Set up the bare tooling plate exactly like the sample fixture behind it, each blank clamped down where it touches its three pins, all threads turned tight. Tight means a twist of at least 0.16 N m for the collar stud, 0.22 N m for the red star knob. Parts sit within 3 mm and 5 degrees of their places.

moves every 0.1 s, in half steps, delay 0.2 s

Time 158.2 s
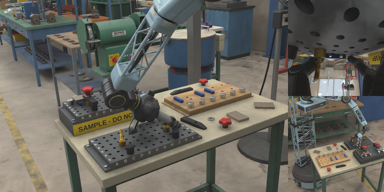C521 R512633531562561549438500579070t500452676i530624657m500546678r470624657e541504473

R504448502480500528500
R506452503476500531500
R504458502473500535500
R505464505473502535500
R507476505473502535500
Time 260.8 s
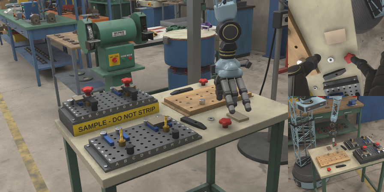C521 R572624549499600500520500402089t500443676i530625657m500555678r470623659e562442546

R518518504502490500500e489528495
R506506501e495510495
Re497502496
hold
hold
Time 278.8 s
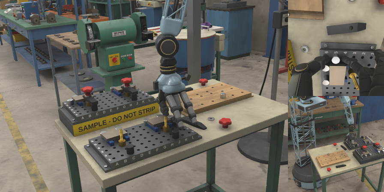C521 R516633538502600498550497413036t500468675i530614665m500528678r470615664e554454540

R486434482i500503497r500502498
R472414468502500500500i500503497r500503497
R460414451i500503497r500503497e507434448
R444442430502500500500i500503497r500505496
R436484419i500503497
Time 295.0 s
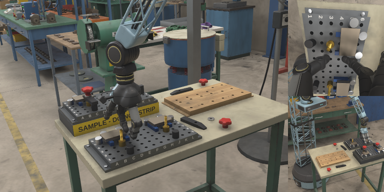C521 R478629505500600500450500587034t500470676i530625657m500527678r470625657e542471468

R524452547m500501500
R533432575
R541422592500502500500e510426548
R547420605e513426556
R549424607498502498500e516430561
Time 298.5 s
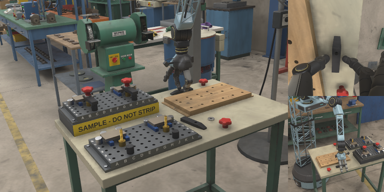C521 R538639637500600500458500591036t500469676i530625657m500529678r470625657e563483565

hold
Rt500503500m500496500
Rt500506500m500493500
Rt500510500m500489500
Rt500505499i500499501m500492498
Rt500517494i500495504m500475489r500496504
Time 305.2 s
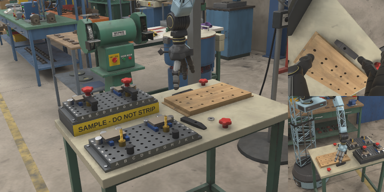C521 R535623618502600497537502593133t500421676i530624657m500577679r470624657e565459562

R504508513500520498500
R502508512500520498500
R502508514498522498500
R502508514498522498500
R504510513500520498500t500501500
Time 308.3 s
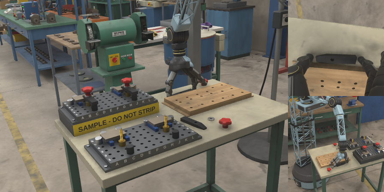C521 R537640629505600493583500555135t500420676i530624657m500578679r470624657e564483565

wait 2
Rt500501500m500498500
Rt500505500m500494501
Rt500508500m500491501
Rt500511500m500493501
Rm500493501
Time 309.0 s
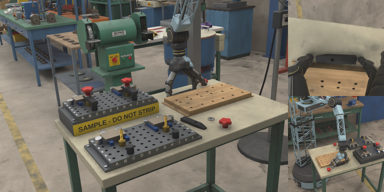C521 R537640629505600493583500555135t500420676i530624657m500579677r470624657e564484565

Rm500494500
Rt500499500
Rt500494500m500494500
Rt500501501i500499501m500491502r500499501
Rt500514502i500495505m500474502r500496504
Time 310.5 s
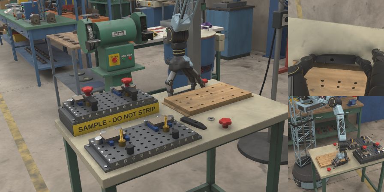C521 R537640629505600493583500555116t500429676i530608670m500568678r470609668e564482565

R500468500t500518501i500495502m500471500r500493504
R500468500t500517501i500496502m500472500r500494503
R502470500i500496502m500473500
R511476495506500503500t500524501m500462498
R523478491513500508500t500528501m500457497
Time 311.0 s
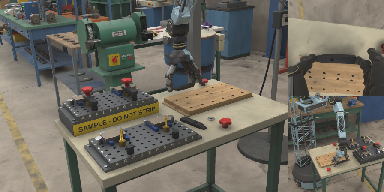C521 R537631629505600493583500555117t500428676i530598675m500568678r470597676e564475564

R542478483521500513500t500529501m500456497e511424493
R555478481526502515500i500499500e527414508
R555482483525502513500e543422526
R546488486519502510500e553440541
R538492487515502508500
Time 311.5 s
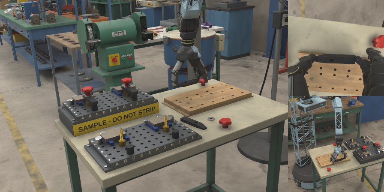C521 R544626626496600506583500555116t500428676i530595676m500568678r470595676e567460564

R534494486515502508500
R534492488515502508500
R538494489515500510500e604482584
R538492487517500512500e608492582
R538494485519500512500e602504573
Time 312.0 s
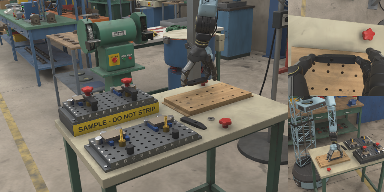C521 R554624623488597522584498554116t500428676i530595676m500567678r470595676e584448578

R540494483519502512500e595512564
R542496483518502514500e585522557
R553496483524500517500
R561498478528500520500
R568500472532500520500
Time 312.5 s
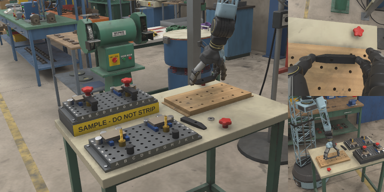C521 R564622620479590538585498553116t500428676i530595676m500567678r470595676e608448596

R570502473533502522500
R572504473535502523500
R576508473537500525500
R578510472537500525500
R576520471537500523500
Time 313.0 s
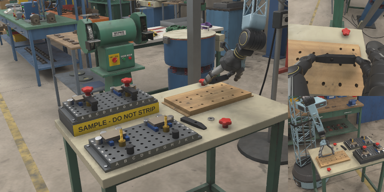C521 R580621615464571561585498552116t500428676i530595676m500567678r470595676e626464608

R564534476532500520500
R551544480526500517500
R534538486519502512500
R523528491511502505500
R510514497
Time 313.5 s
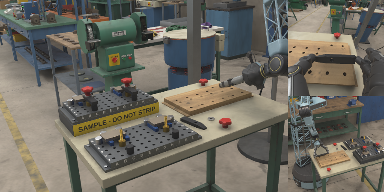C521 R597626609453543577585501552116t500428676i530595676m500567678r470595676e635496613

R504508499504500501500
hold
R502500498
hold
hold
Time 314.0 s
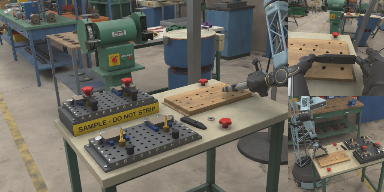C521 R600630608452537580586500551116t500428676i530595676m500567678r470595676e636505612

R502510496
R503520492
R503520494
R500512498
R500506500
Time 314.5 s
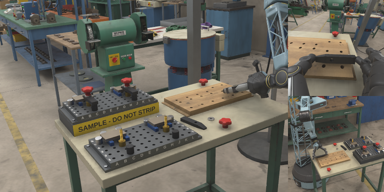C521 R600632607452537580586500551116t500428676i530595676m500567678r470595676e637507612

hold
R500502500
hold
Rt500522501m500467499
Rt500507501m500489501
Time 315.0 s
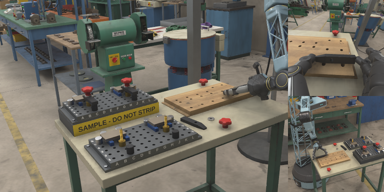C521 R601634607452537580586500551116t500428676i530595676m500567678r470595676e637509611

Rt500499500m500501500
R500502500
Rt500499500
R500502502500500500500m500500501
Rt500497501m500502501
R500500500t500496501m500504500
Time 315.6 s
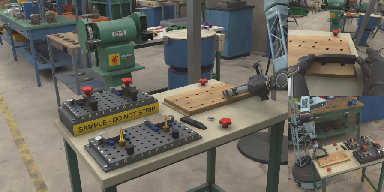C521 R601634607452537580586500551121t500426676i530595676m500570678r470595676e637509611

Rt500496501m500503500
Rt500497500i500513493m500505500r500513493
Ri500520489r500517491
Ri500522486r500521487
Ri500517488m500501499r500516489
Ri500511491r500513490
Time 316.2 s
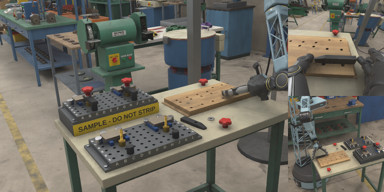C521 R601634607452537580586500551132t500421677i530605671m500576679r470604672e637509611

Ri500507494r500509493
R500496500i500504497m500501500r500506495
R500482500
R500466500i500501499
R500458500
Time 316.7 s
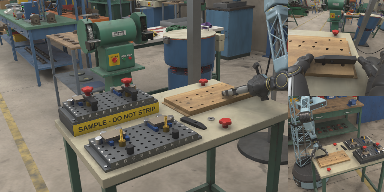C521 R601634607452537580586500551133t500420677i530623658m500577678r470624658e637509611

R500458500500500498500t500501499m500498500e494460503
R500464500499496490500t500505499m500494500e482448502
R500468500496492481500t500508499m500491500
R500474500495490475500t500510500m500489500
R498476502495490473500t500509500m500489500
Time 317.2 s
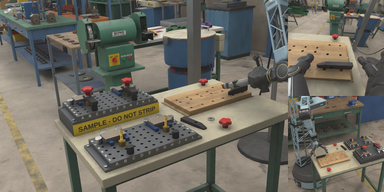C521 R601625607453539579585498552131t500422676i530624657m500576678r470623658e635499612

R498478502495490473500t500507500m500488500
R498478500495490473500t500506500m500488500
R500480500495488475500t500506500m500488500
R500482502493488475500t500507500m500488500
R500484502493488475500t500509500m500488500
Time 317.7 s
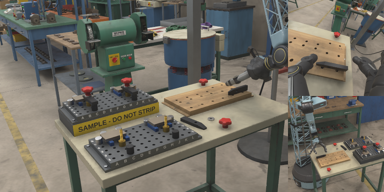C521 R601619607456552573577481560103t500433676i530624657m500559678r470623658e627481610

R500484502493486473500t500509500m500488500
R500486502493486475500t500509500m500488500
R500488502493486475500t500509500m500488500
R500490502493484475500t500509500m500488500
R498492502493484475500t500510500m500495500
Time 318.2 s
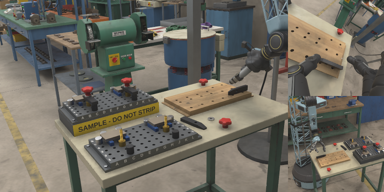C521 R601615607460564566565469569078t500442676i530624657m500543678r470623658e619463605

R498496502493484477500t500511500m500495500
R498498502493484477500t500512500m500496500
R502502502491482477500t500512500
R500504500491482479500t500512500m500498500
R500506502491482479500t500503499i500499501m500494499r500501499
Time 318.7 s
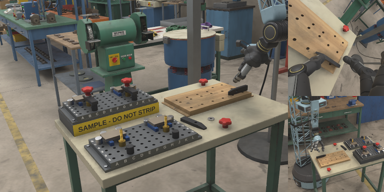C521 R601614608466576556545461580051t500457676i530624657m500531678r470623658e612451598

R498506502491482479500t500509497i500496504m500483495r500498501
R498508502491482479500t500502500i500501500m500501500r500502498
R500508502490480481500t500503500i500501500m500500501r500502498
R500510502490480481500m500510503r500503497
R500510502490480481500t500501501r500505496
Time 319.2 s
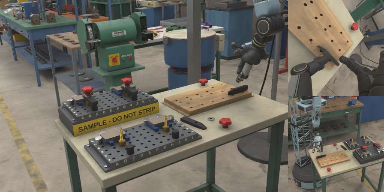C521 R601616608473585544523461589027t500468674i530623659m500519675r470620661e606443592

R498510502490480481500i500501499
R498510502490480483500r500503497
R500510502488480484500r500504496
R502512502488478484500
R500512502488478484500r500503497
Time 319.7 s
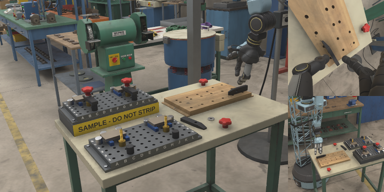C521 R601619608481592533499466594036t500469676i530624657m500528678r470622659e601440588

R498514502488478484500
R498512502488478486500r500503497
R500514502488478486500r500503497
R502514502486478486500r500503497
R500516500485478488500
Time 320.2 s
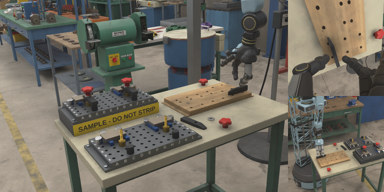C521 R601623608488597520476478595036t500469676i530625657m500528678r470619662e601440588

R498516502485476488500r500503497
R500516502487478490500r500503497
R498516502487480492500r500503497
R500518502489484493500
R500514502493488495500r500505496
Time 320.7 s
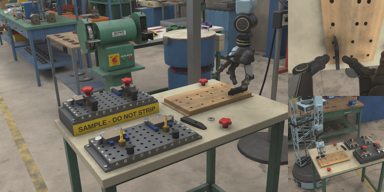C521 R601627608497600506455493589036t500469676i530625657m500528678r470617664e606443592

R500506500r500506495
hold
R500500498500500500500r500505496
Rr500505496
Rr500505496
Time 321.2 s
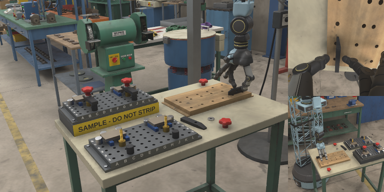C521 R601630608500600500448500585036t500469676i530625657m500528678r470619662e610446596

Rr500503497
R502498496
R505498493r500502498
R507498491
R507498491
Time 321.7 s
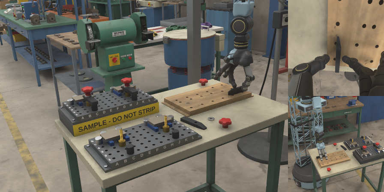C521 R601630608500600500448500585036t500469676i530625657m500528678r470623658e610446596

R505498491
R505498489
R505498489
R505498491
R507500491m500498499
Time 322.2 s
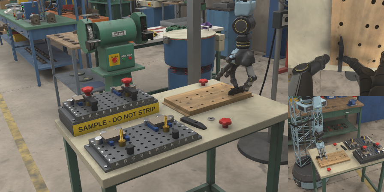C521 R603629606500600500448500585037t500469676i530625657m500530678r470625657e609445595

R507500491
hold
hold
Rm500500501
hold
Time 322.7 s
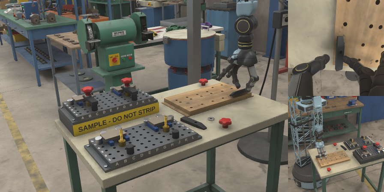C521 R604629603500600500448500585036t500469676i530625657m500528678r470625657e608445594

hold
R491500505502504502500
R485504510506508503500
R485514510506508503500
R489522505504506502500
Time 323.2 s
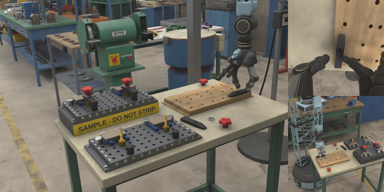C521 R604629604499600501448499586036t500469676i530625657m500528678r470625657e608445594

R496526501
R500524500
R500514500
hold
Rm500501500
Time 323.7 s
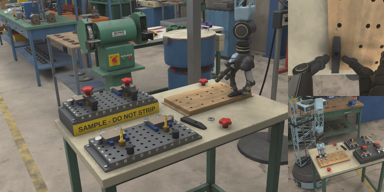C521 R601634605498600503452496588036t500469676i530625657m500528679r470625657e604450594

hold
Rt500502500m500498500
Rt500505500m500495500
Rt500505500
Rt500505500
Rt500505500m500495500
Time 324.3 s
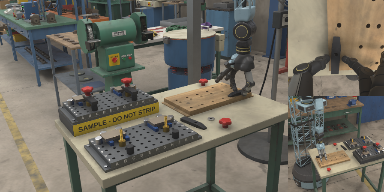C521 R601634605498600504452495588032t500472676i530625657m500527678r470625657e604450594

Rt500505500m500495500
Rt500500499
Rt500502500m500499500
Rt500510496i500496503m500486495r500496503
Rt500520492i500493506m500472488r500493506
Rt500526488i500493506m500464481r500493506
